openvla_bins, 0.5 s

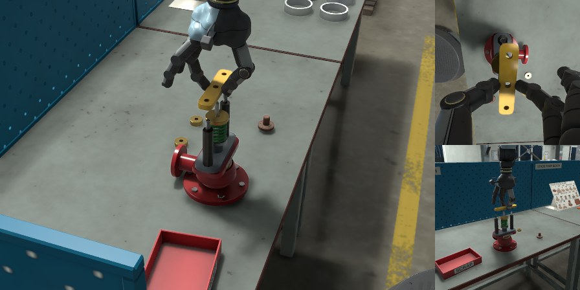R -2 -127 1198, -7 78 62, -94 -26 22, 24, tips 0 -25 175, 30 94 176, 0 23 178, -30 95 176. Camera 881, 1 -79 -61

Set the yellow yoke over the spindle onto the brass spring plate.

130 141 117 128 128 128 15 128 128 128 128 128 128 128 128 128 128 128 128
